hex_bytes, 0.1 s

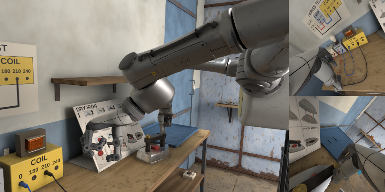R 103 330 1075, 0 100 0, 25 0 97, 10, tips 17 33 122, 18 69 124, 7 49 68, -11 47 60. L -110 238 537, -16 99 -5, 98 16 -12, 19, tips 16 -26 122, 17 -75 123, 6 -47 80, -11 -43 71. Base. Camera 448, 0 13 99, 100 -3 0

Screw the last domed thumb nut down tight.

7FC7F17EF80680569FE5A8007F37F4800800800800800800800800800800800800800800800D12800800800800800800800800800800800800800800800
